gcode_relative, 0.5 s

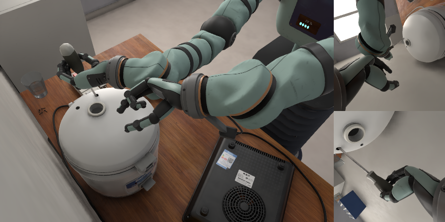R 715 -267 390, -4 -100 -6, 99 -3 -16, 23, tips 12 20 104, 20 56 105, 5 56 105. L 723 -45 427, 85 -25 -47, 28 96 0, 15, tips 13 -20 104, 13 -59 105, 5 -37 62. Camera 834 185 778, -39 -45 -80, -76 65 1

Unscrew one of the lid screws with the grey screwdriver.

T1 G91 G1 X-10.4 Y-0.4 Z-0.5 A1.0 B-2.1 C9.3 S8.5
T2 G91 G1 X0.1 Y0.3 Z-0.1 A0.0 B0.0 C0.0 S15.1
